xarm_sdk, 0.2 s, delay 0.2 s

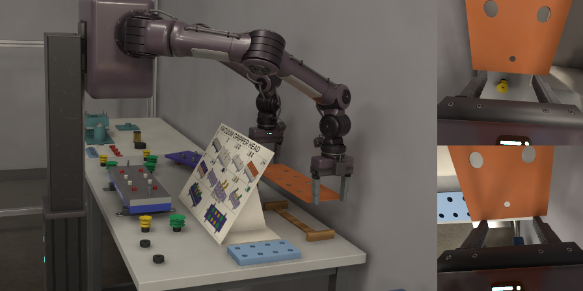R 578 -347 145, 0 -3 -100, 100 3 0, 80. L 564 52 145, 1 2 -100, -100 -3 -1, 80. Base. Camera -254 -1620 640, 35 91 -23, 94 -35 4
right.set_servo_cartesian([578.4, -346.9, 145.5, 180.0, 1.5, 91.8])
right.set_gripper_position(617)
left.set_servo_cartesian([564.5, 52.3, 145.0, -179.6, 1.3, -88.1])
left.set_gripper_position(619)
base.move(0.0, 0.0, 0.0)

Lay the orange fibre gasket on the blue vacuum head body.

right.set_servo_cartesian([556.2, -318.2, 245.6, 180.1, 0.0, 91.7])
right.set_gripper_position(616)
left.set_servo_cartesian([546.8, 64.6, 245.9, -180.3, -0.2, -88.6])
left.set_gripper_position(618)
base.move(0.1, -0.1, 0.0)
